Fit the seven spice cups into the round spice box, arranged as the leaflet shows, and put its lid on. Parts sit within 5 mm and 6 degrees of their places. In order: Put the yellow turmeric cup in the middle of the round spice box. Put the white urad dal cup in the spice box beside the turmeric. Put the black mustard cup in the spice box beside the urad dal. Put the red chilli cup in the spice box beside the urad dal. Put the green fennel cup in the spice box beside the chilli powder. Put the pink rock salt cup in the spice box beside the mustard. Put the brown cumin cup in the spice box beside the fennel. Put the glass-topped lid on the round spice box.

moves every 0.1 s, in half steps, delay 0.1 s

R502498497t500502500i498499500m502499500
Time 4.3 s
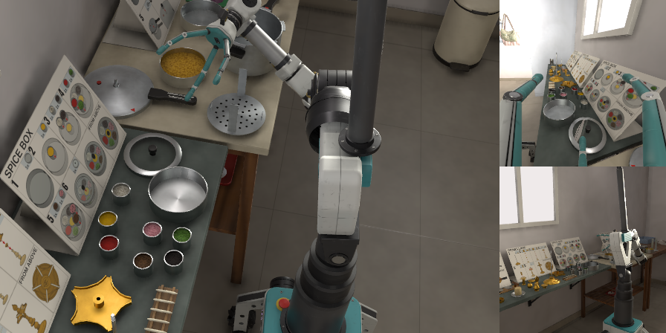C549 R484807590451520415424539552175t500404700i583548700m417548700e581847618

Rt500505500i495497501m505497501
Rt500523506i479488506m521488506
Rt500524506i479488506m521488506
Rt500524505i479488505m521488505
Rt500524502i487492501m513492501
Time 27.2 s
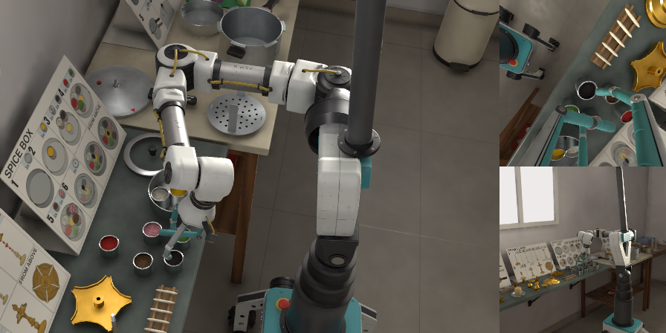C549 R485851486475597503404474511070t500553655i531518699m470518699e478782568

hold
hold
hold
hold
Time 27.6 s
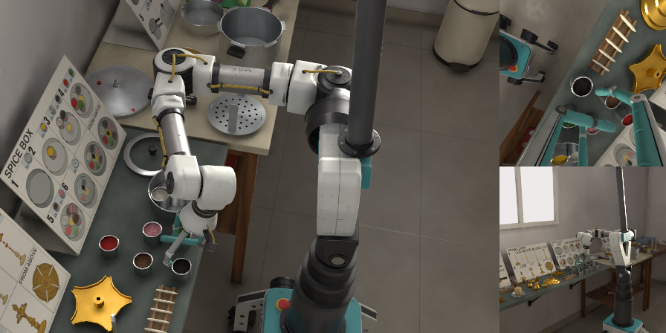C549 R486852483474597504404474514070t500553655i531518699m470518699e478782565

R520498472500512500500e495494464
R536498450500522500500e492474431
R536498450500522500500e493470429
hold
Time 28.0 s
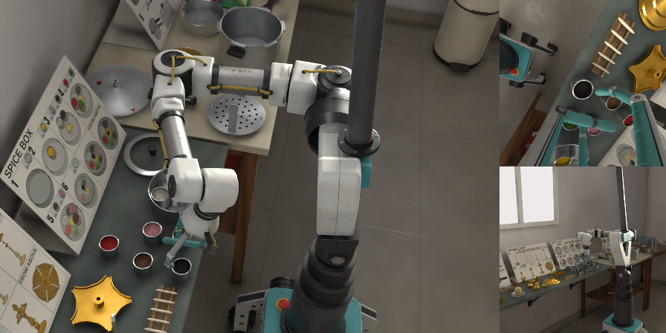C549 R488852480475597505405474519070t500553655i531518699m470518699e477781560

hold
hold
R503498499
hold
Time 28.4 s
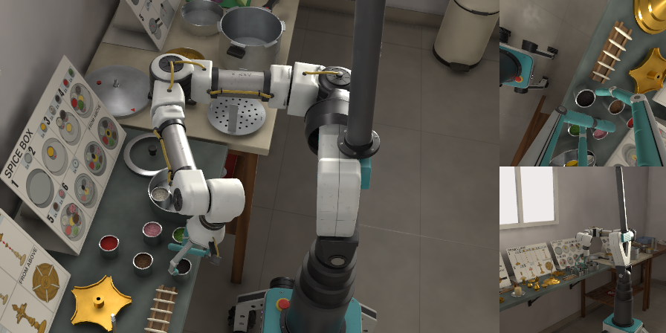C549 R490852477475597506406474524070t500553655i531518699m470518699e477778555

R502506497
R501522498
R503532499
R503534499
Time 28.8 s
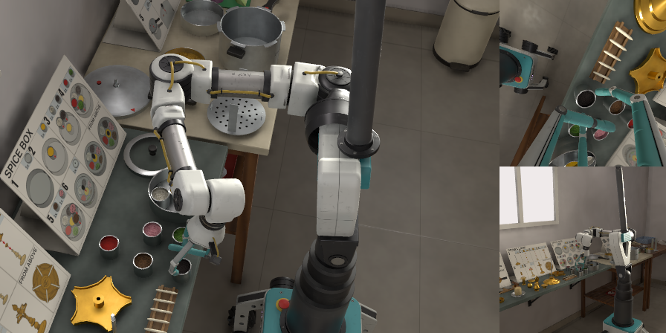C549 R490853477475597506406474524070t500553655i531518699m470518699e477778555

R501526498
hold
R501506498
hold
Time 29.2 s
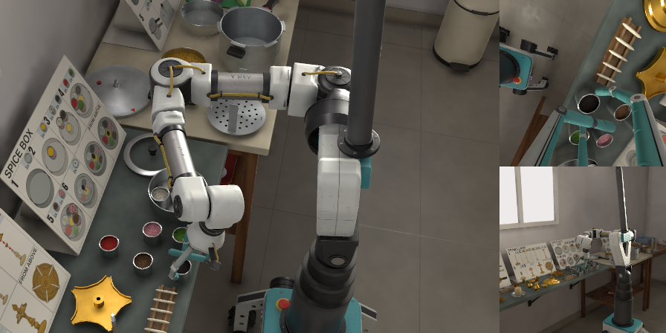C549 R491858477475597506406474524070t500553655i531518699m470518699e477781555

hold
hold
Ri494497500m505497500
hold
hold
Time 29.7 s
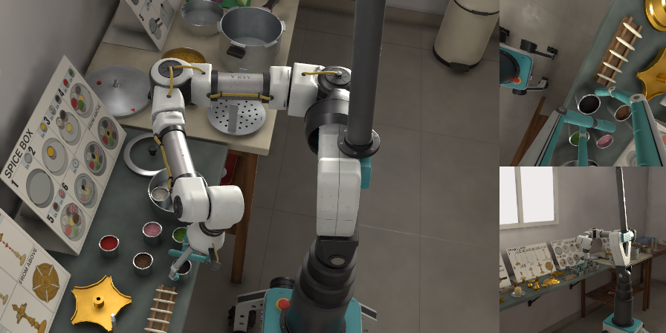C549 R491858477475597506406474524067t500553655i529517699m471517700e477781555

Ri492496500m507497500
Ri490495499m510495499
Ri489496499m511495499
Ri486496497m514495497
Rm514497497
Ri485498497m515499497
hold
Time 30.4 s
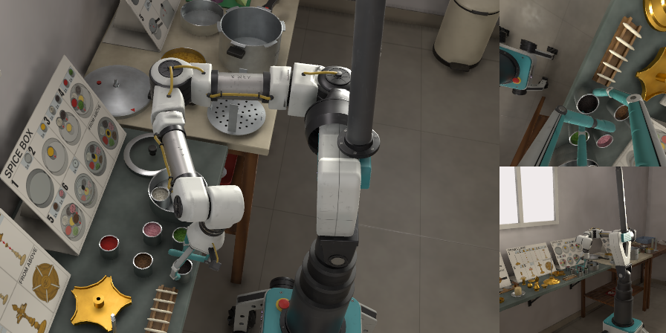C549 R490858477475597506406474524064t500553655i528515700m473514700e477781555

hold
R501476498
R501450498
R500422500500506500500
R500412507500512500500e504436509
R493424533500516500500e507426538
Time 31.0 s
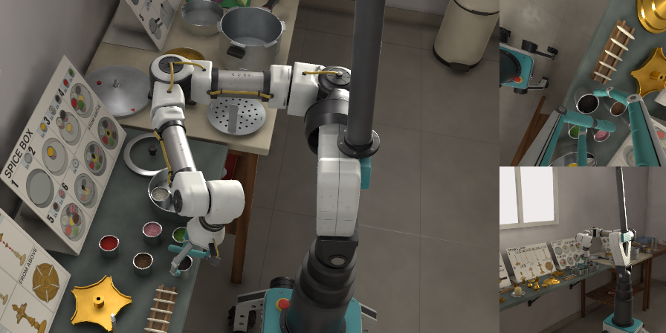C549 R490852477475597506407474525064t500553655i528514700m473514700e477778555

R485442561500518500500e510438570
R479464586501518498500
R475476596501518498500
R475484596501518498500
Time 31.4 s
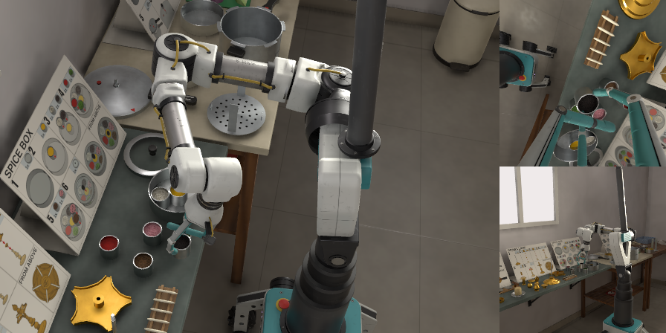C549 R488841485476597508409475534064t500553655i528514700m473514700e478767564

R477488592501518498500
R477492592501518498500
R476496594500518500500
R477500597500518500500
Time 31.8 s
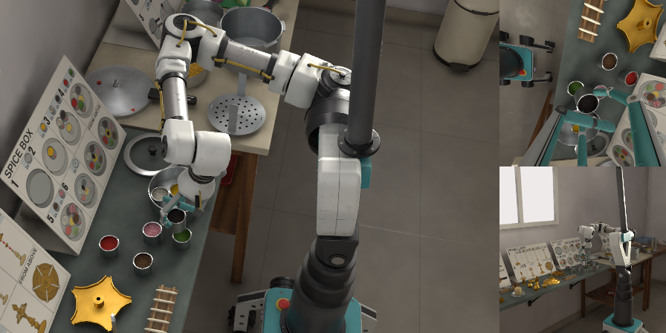C549 R484839502478597510413476543064t500553655i528514700m473514700e482767581

R476506598500518500500
R475510600501518498500
R473512599503518499500
R476514598503520499500
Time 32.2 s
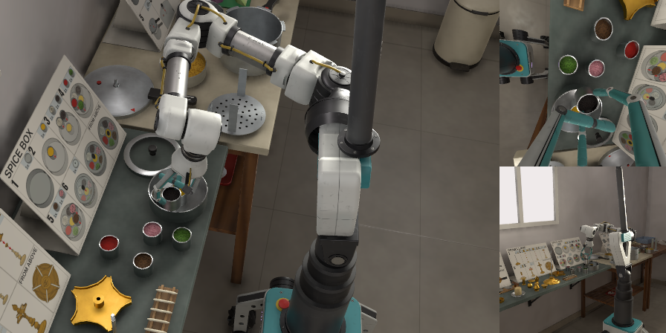C549 R480840519479597512418476552064t500553655i528514700m473514700e490769598

R475514596502518501500
R479514586500518500500
R481512571500514500500
R489506543500510500500
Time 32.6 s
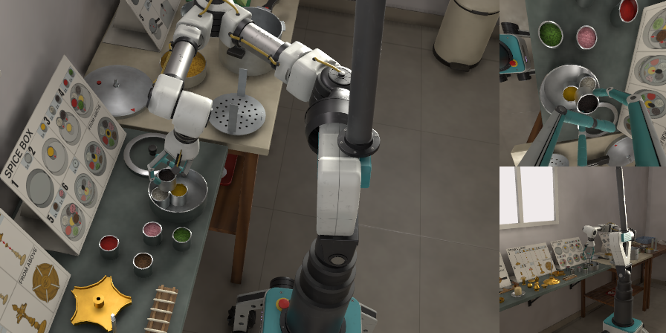C549 R476843536481597514424476560064t500553655i528514700m473514700e499771613

R495502518
hold
R501498498
hold
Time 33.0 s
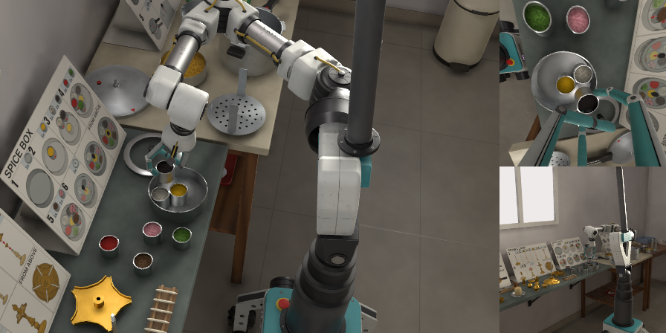C549 R474844541482597515427477564064t500553655i528514700m473514700e503772617

hold
R501500498
R501504498
R501508498498500499500e507504507
R501510498e508502510
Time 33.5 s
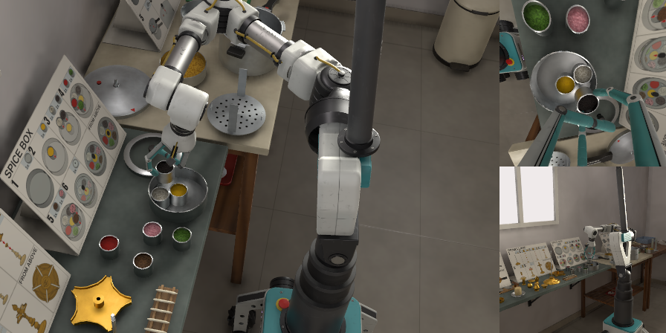C549 R474845542482597515427476564064t500553655i528514700m473514700e503773617

R500512500
R501512498
R501512498502500501500
R504512498502500504500
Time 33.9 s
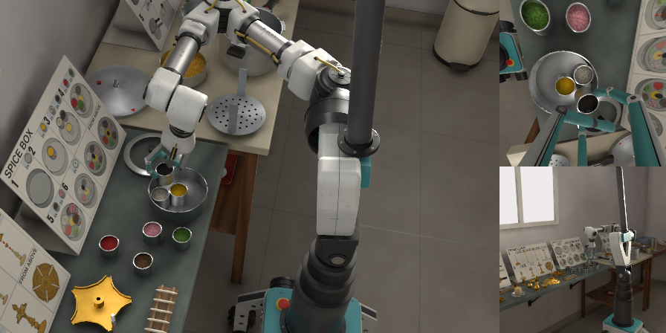C549 R474847542482597514426477564064t500553655i528514700m473514700e504773618

R505512496
R503512495502500504500
R502512497
R502514497
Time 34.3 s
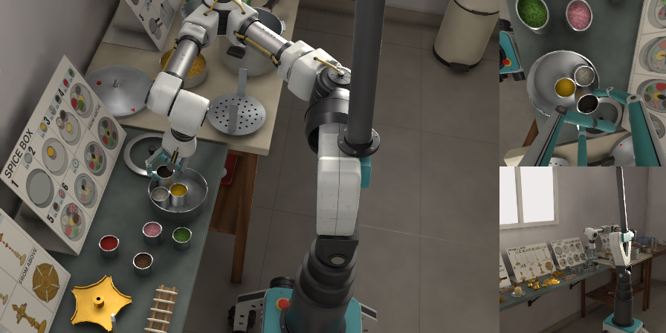C549 R474849542481597515427475564064t500553655i528514700m473514700e503774617

R502514497
R502514497
R500512496
R499512497
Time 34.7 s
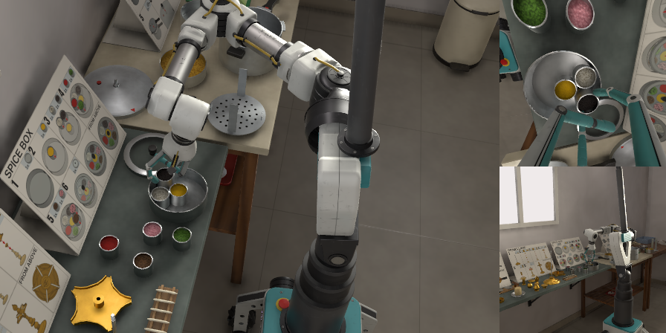C549 R474852541480597516427475563064t500553655i528514700m473514700e503775617

R501512498
R501512498
R502512497
R502512497
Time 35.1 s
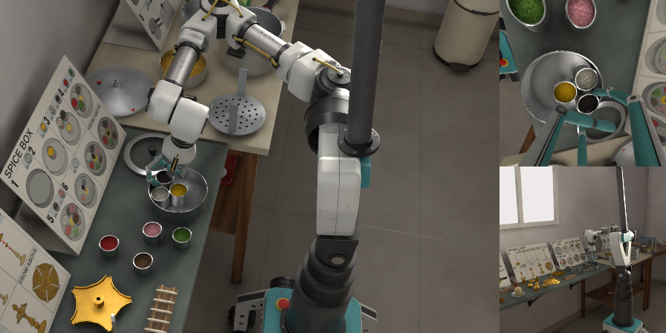C549 R474855541480597516427475563064t500553655i528514700m473514700e502777617

R502512497
R501508498
hold
hold
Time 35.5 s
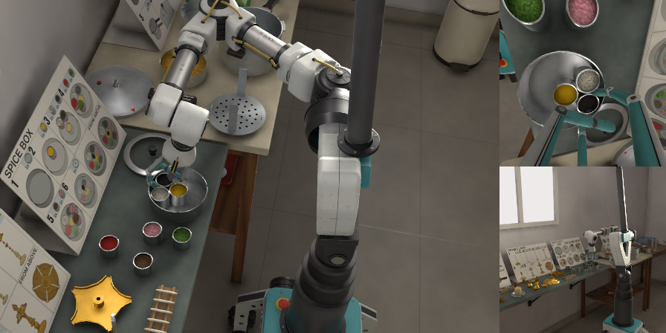C549 R474857541480597516427475564064t500553655i528514700m473514700e502778616

hold
Ri503502500m497502500
Ri505503500m495503500
Ri506504500m494504500
Ri504502500m497502500
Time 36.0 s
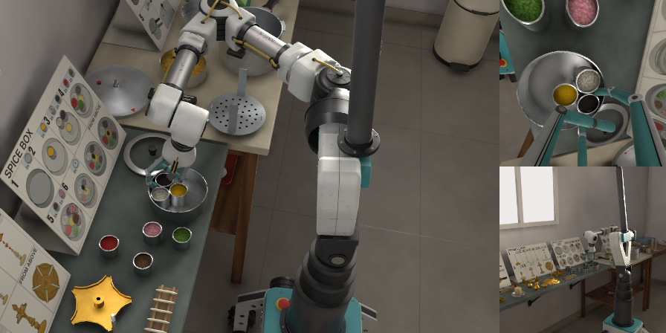C549 R474857541480597516427475563069t500553655i531517700m469517700e502778616

Ri500501500m501500500
Ri497500500
Ri496499499
Ri498499499
Rm501500499
Ri501500500
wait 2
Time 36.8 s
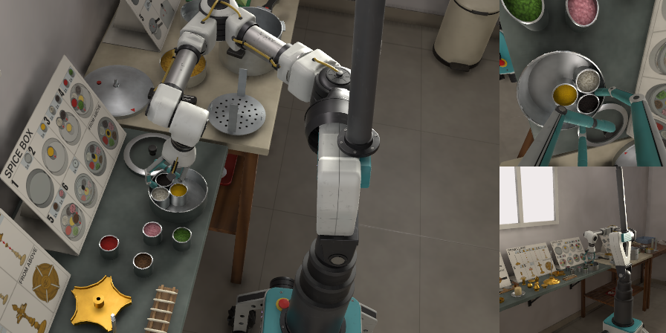C549 R474857541480597516427475563069t500553655i530517699m470517699e502778617

R501480498i500501500m499501500
R500464493500502500500
R486454470498508496500
R470460443495514492500
R451472413492518490500i501500500
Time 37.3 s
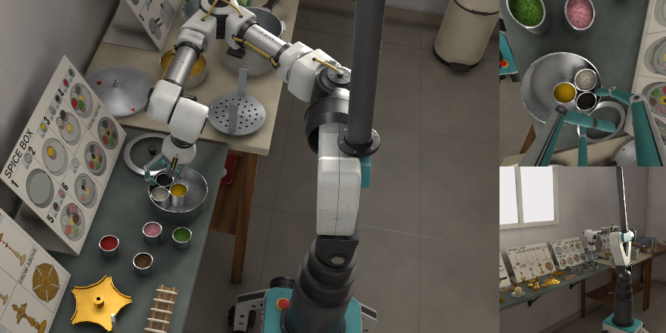C549 R473853540481597516428475565070t500553655i530518700m469518699e502776616

R439484393490520489500
R434492383489520491500e438506404
R432496382489520491500e443508403
R432496382488520493500e450508403
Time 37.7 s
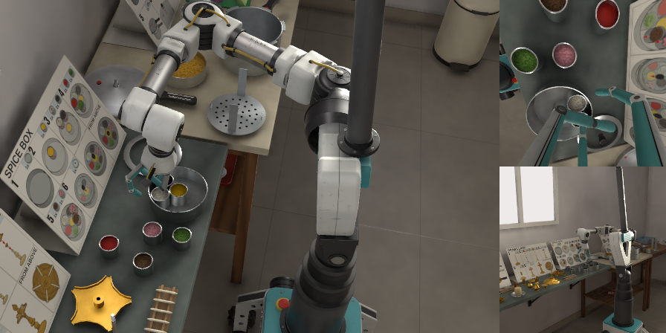C549 R464850524489599513434483573070t500553655i531518700m469518699e491776602

R434496383486520491500
R434496383486520491500
R435500386488520493500
R444506401487518494500
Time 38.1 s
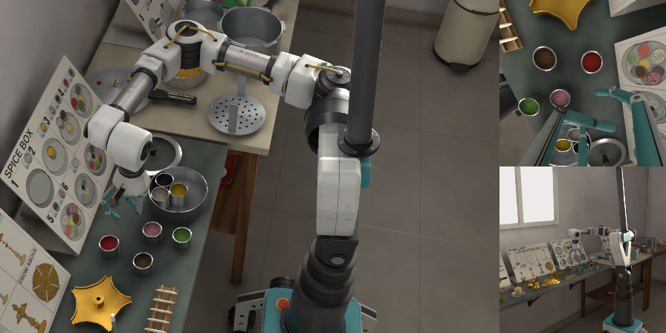C549 R453849505496600507443492581070t500553655i531518700m469518699e483778584

R456510420489516495500
R473506452491512499500
R487502475496506500500
R498498492
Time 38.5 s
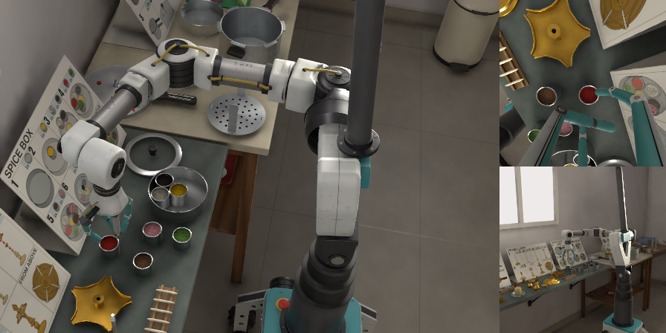C549 R445851490500600501451499587070t500553655i531518700m469518699e479780571

hold
hold
R500512496
R500526493
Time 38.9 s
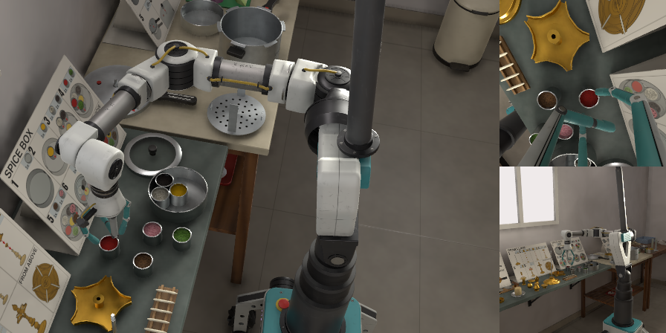C549 R444851489500600500451500587070t500553655i531518700m469518699e479781571

R500536493
R499532494
hold
R501508498499500502500
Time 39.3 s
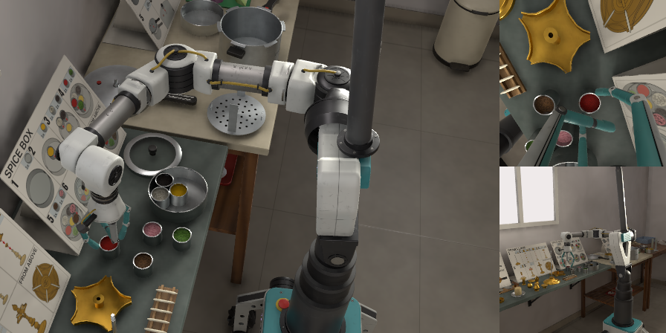C549 R444856488500600500451500587070t500553655i531518700m469518699e479783570

hold
hold
hold
Ri494497500m506497500
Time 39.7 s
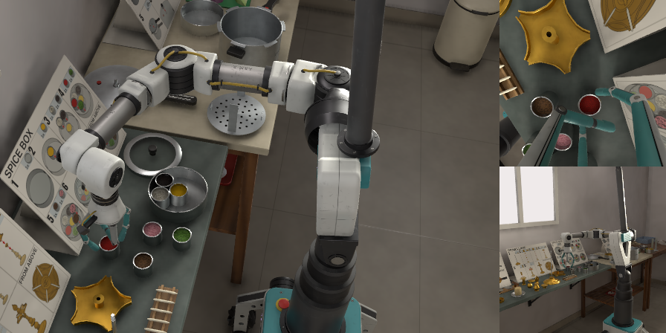C549 R444857488500600500451500587070t500553655i531518700m469518699e479784570

hold
Rm505497500
Ri492496499m508496499
Ri489495499m511495499
Ri488496498m512496498
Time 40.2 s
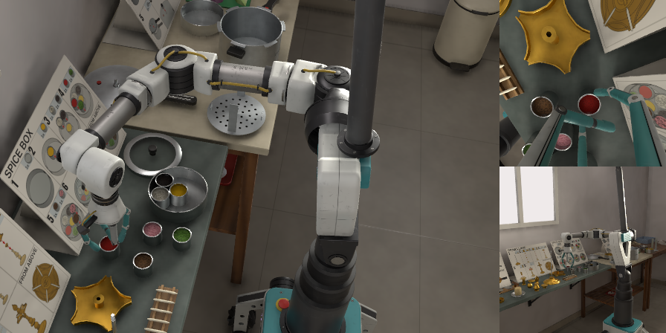C549 R444857488500600500451500587066t500553655i529515700m471515700e479784571

Ri485497498m514497498
Ri484500497m515499497
Ri483501497m516500497
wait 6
R503476499
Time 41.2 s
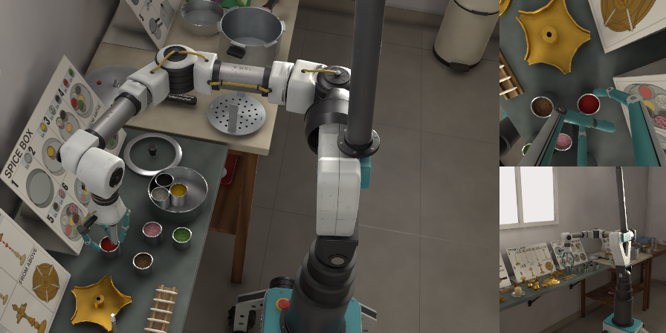C549 R444857488500600500451500587065t500553655i527515700m472515700e479784570

R502452501
R505422503500508500500
R514412509502514501500
R539430529503520499500
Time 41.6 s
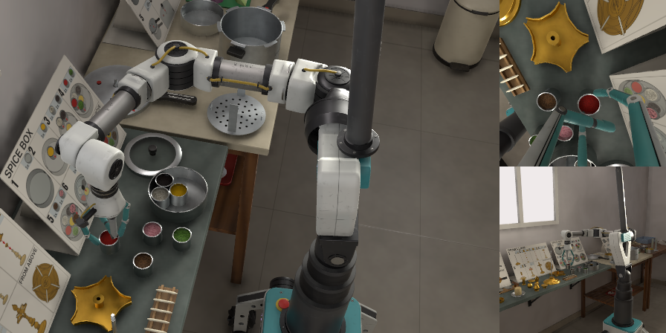C549 R444849489500600500453500588065t500553655i527516701m472515700e479781571

R565458550503522499500
R584482569503522499500
R590492578502522501500
R594496580503522499500
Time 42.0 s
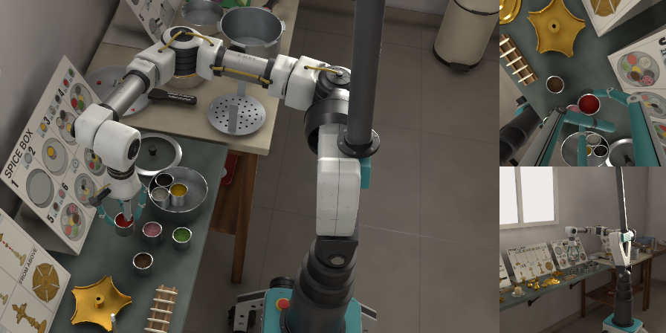C549 R454842497499600501464499593065t500553655i527516701m472515700e481777579

R595498578501522498500
R595502578502522497500
R592504575501522498500
R580506564504520498500
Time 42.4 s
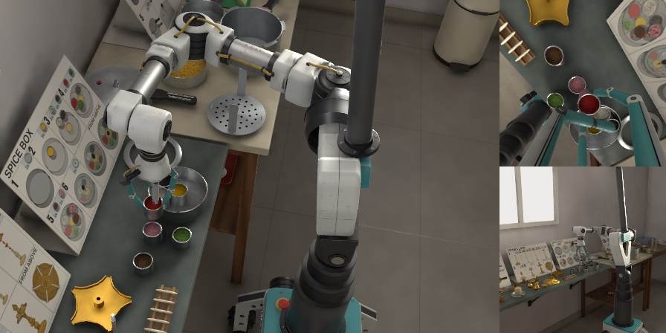C549 R470842511499600501477499597065t500553655i527516701m472515700e487777595

R562508551503518499500
R539506529
R520504513501506498500
hold
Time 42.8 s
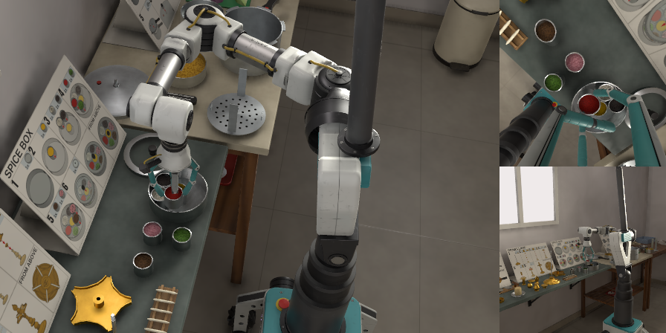C549 R480844520499600502486498599065t500553655i527516701m472515700e493778605

hold
hold
hold
R502502497
R500506496
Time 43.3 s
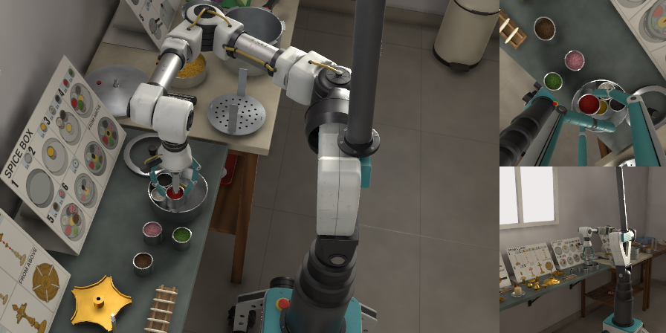C549 R480844520500600502486498599065t500553655i527516701m472515700e493779605

R500510496499500502500
R500512496
R502512497
R503512499499500502500
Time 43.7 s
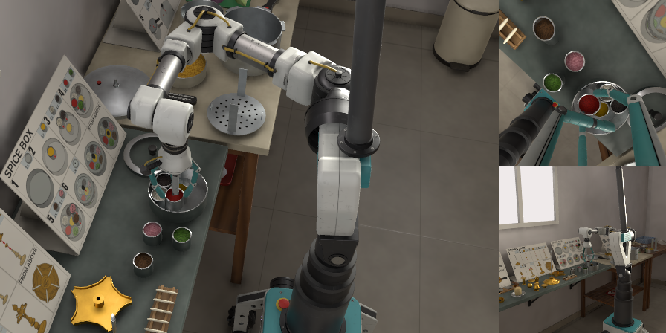C549 R480846519500600502486498599065t500553655i527516701m472515700e493779605

R503512499497500501500
R502512501
R500512500497500501500
R500512500497500501500
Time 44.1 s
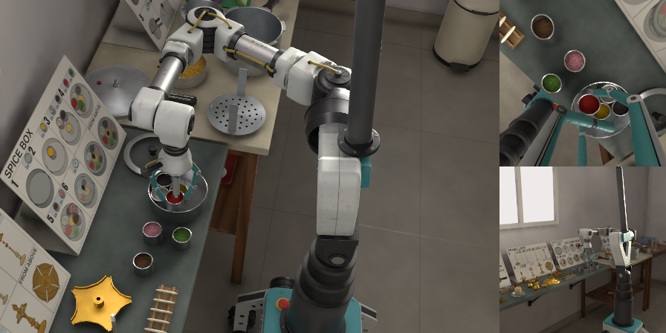C549 R480848519499600500486500599065t500553655i527516701m472515700e494781606

R501512498
R501512498
R499512497
R499512497
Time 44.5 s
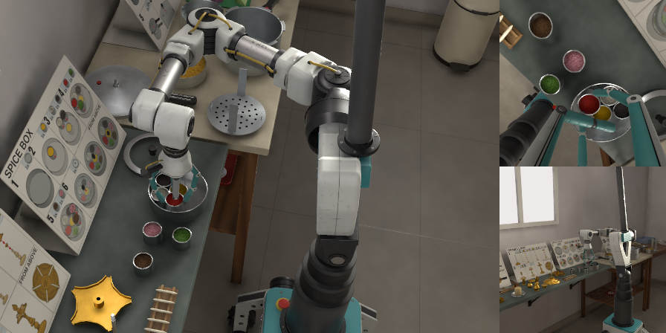C549 R480851520499600499486501599065t500553655i527516701m472515700e495783607

R499512497
R501514498
R501514498e504502505
R501512498
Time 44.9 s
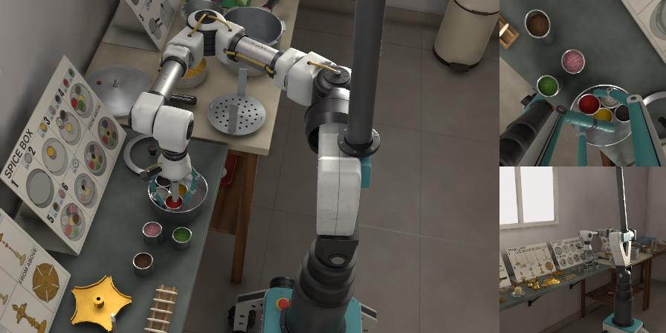C549 R479854519499600499486501599065t500553655i527516701m472515700e495784607

R501512498
R503510499
hold
R502502497
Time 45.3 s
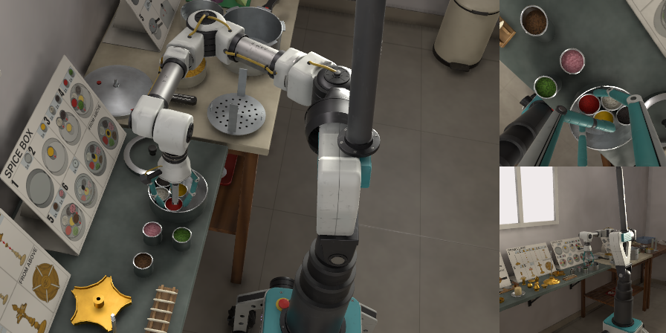C549 R479856520499600499486501599065t500553655i527516701m472515700e495784607

hold
hold
R501498498
Ri502501500m499502500
Ri504502500m492504500
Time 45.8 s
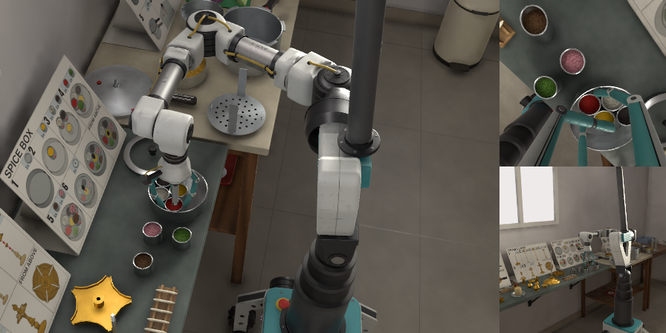C549 R479856519499600499486501599065t500553655i527516701m472516700e495785607

Ri505503500m491506500
Ri504503500m491505500
Ri500501500m499500500
Ri499499499m504498499
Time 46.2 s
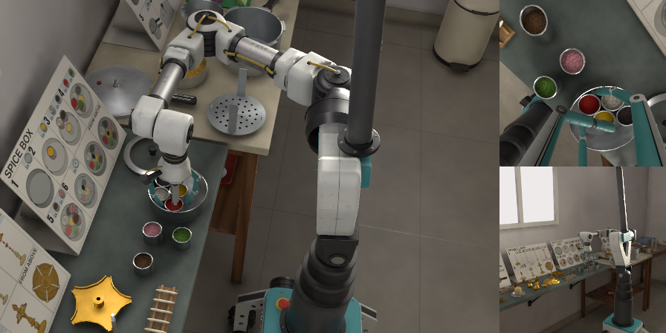C549 R479856520499600499486501599077t500553655i532519701m462522700e495785607

hold
hold
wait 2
R502482497
R504466493500498500500
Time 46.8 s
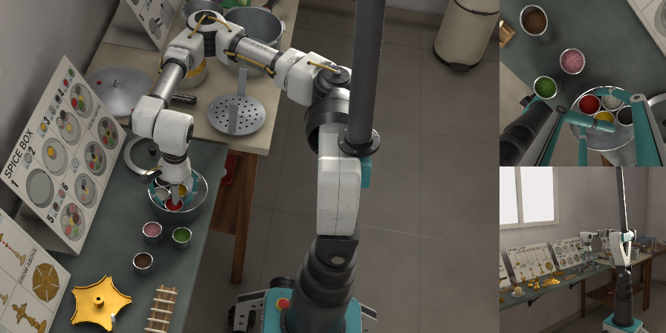C549 R479856520499600499486501599072t500553655i531518700m467519699e495785607

R514456471500486500500
R523462444501472498500
R533478414503460499500
R539492397503456499500
